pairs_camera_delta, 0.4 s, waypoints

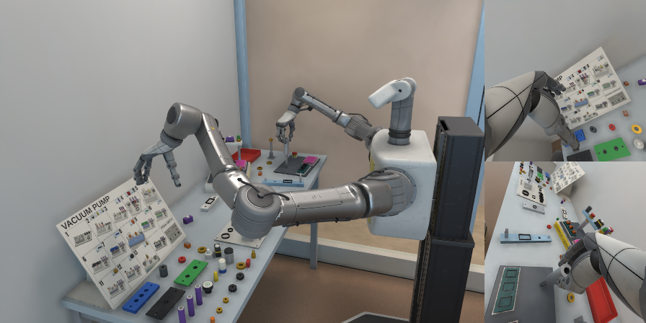R 230 -113 1998, 7 92 38, -84 26 -48, 21, tips 15 30 134, 26 65 135, 6 68 136, -11 47 60. L -250 58 1182, 5 93 36, 95 7 -31, 104, tips 9 10 133, 25 -112 135, 6 -113 135, -11 -113 131. Base. Camera 1583, -5 -93 -36

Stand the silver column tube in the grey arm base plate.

R: position x=+2 y=+53 z=+21 rotation rx=+0.0 ry=+0.0 rz=+0.1 grip=-15 thumb thumb_x=-3 thumb_y=+16 thumb_z=-4 index index_x=-1 index_y=-6 index_z=-2 middle middle_x=+0 middle_y=-9 middle_z=-4 ring ring_x=+0 ring_y=-1 ring_z=+0 | L: position x=+0 y=+0 z=+0 | base forward=+0 left=+0 turn_left=+0.0
